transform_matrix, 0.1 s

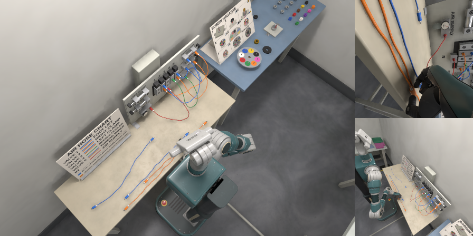R 231 -224 5, -1 -64 -77, 100 -2 0, 9, tips 17 30 106, 18 64 108, 6 44 74, -10 40 66, -22 39 59. Base. Camera -30 269 1702, 23 -31 -92, -73 -68 4
matrix: 0.017 1.000 -0.008 0.231 0.769 -0.018 -0.639 -0.224 -0.639 0.005 -0.769 0.005; gripper: 0.009; thumb: 0.017 0.030 0.106; index: 0.018 0.064 0.108; middle: 0.006 0.044 0.074; ring: -0.010 0.040 0.066; little: -0.022 0.039 0.059
base: 0.000 0.000 0.000

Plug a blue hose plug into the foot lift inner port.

matrix: 0.017 1.000 -0.008 0.231 0.770 -0.018 -0.638 -0.223 -0.638 0.005 -0.770 -0.001; index: 0.018 0.064 0.107; little: -0.021 0.040 0.059
